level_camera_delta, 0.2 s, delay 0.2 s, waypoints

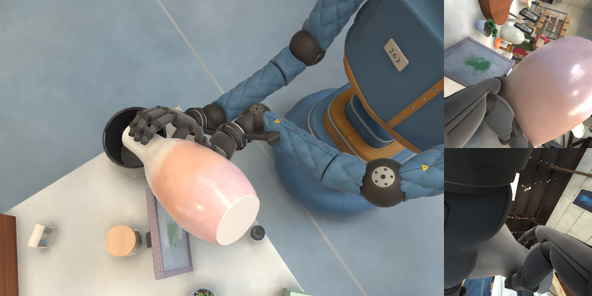R -157 845 218, -60 -21 -77, -25 -86 43, 56, tips 16 7 124, 26 79 124, 6 80 125, -16 81 121. L -83 803 163, -70 -68 -20, 31 -55 78, 96, tips 17 37 106, 32 -130 106, 6 -131 107, -20 -131 104. Camera 1127, -1 97 25, 100 1 0

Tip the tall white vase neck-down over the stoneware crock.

R497500503493501494485t508546488i498478495m500486497r500494499 L493492506491501494500t500501499i499506505m500500500r500500500
